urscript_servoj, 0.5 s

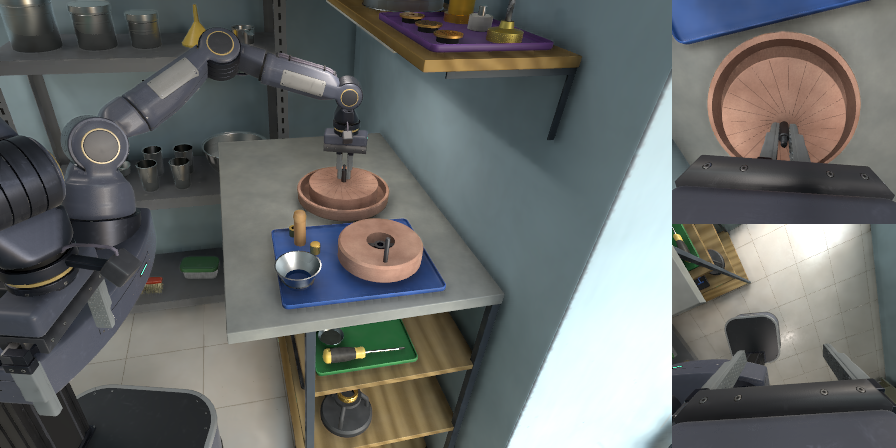R joints 84 -26 57 120 4 65 -30, 292 -307 231, 0 0 -100, 0 -100 0, 110. L joints 40 53 34 56 -48 74 -99, 569 471 74, 0 0 -100, -100 3 0, 13. Torso joints 541. Camera 585 -634 653, -2 83 -56, 100 5 3
servoj([1.4716, -0.4529, 0.9912, 2.1007, 0.0751, 1.1269, -0.5228]) # right
rq_move(0) # right
servoj([0.6910, 0.9311, 0.5861, 0.9689, -0.8319, 1.2967, -1.7193]) # left
rq_move(225) # left
set_torso([0.541])

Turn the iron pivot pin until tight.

servoj([1.4721, -0.4523, 0.9912, 2.1020, 0.0747, 1.1251, -0.5233]) # right
servoj([0.7472, 0.9656, 0.7314, 0.9726, -0.9507, 1.3405, -2.6932]) # left
rq_move(234) # left
